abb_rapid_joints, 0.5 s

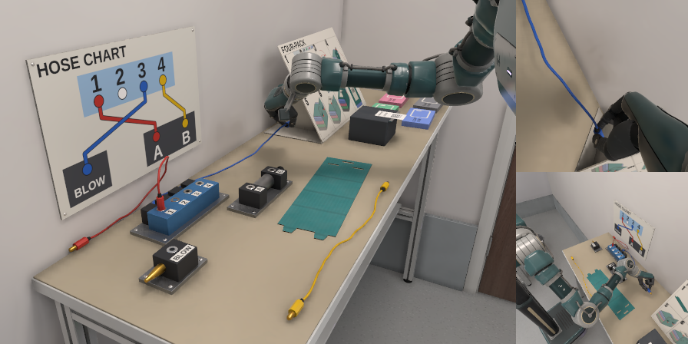R joints 5 51 -9 98 3 -75 21, 486 -506 91, -17 -58 -80, 96 -28 0, 1, tips 15 36 123, 16 59 125, 7 45 63, -11 43 56, -22 42 51. Torso joints 818. Base. Camera 232 612 488, 26 -87 -43, -96 -29 0
MoveAbsJ [5.0,50.7,-9.5,98.5,3.2,-75.0,21.5], vmax, fine, tool0;
g_MoveTo 1.5;
Set_thumb [15.2,35.6,123.1];
Set_index [16.0,59.5,124.8];
Set_middle [6.7,44.7,62.7];
Set_ring [-10.5,43.2,56.1];
Set_little [-22.1,41.8,51.1];
Set_torso [818.4];
Set_base [0.0,0.0,0.0];

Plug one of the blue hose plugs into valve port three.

MoveAbsJ [0.4,56.5,9.2,102.8,30.8,-75.9,17.7], vmax, fine, tool0;
g_MoveTo 0.0;
Set_thumb [16.5,46.4,119.6];
Set_index [17.5,48.7,121.3];
Set_middle [6.6,44.8,62.7];
Set_ring [-10.8,43.5,56.0];
Set_little [-21.5,41.1,51.4];
Set_base [0.1,-0.1,0.0];
